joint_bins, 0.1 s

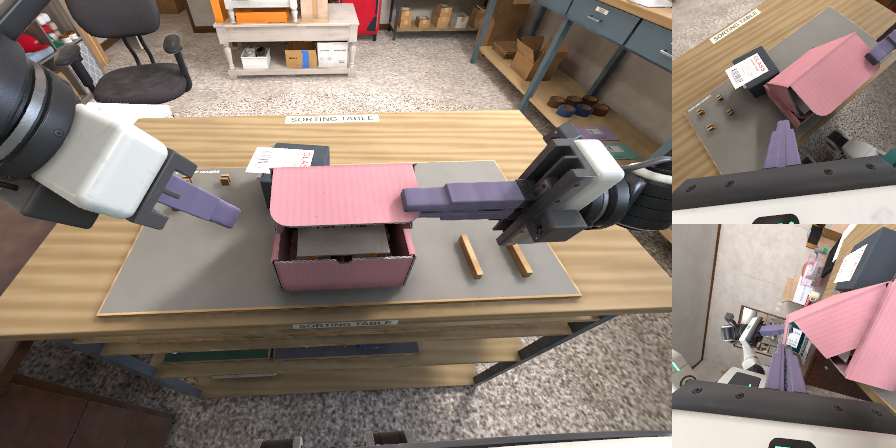R joints 78 80 -93 123 1 47 -24, 349 -98 199, 1 100 1, 15 1 -99, 2. L joints 141 51 -109 138 -75 64 53, 359 107 184, 39 -28 -88, -55 -84 2, 0. Torso joints 280. Base. Head -3 50. Camera 147 -4 414, 64 -4 -77, -6 -100 0

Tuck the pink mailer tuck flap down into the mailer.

121 126 131 126 128 129 100 0 117 142 131 127 135 120 93 0 128 128 128 128 128 128
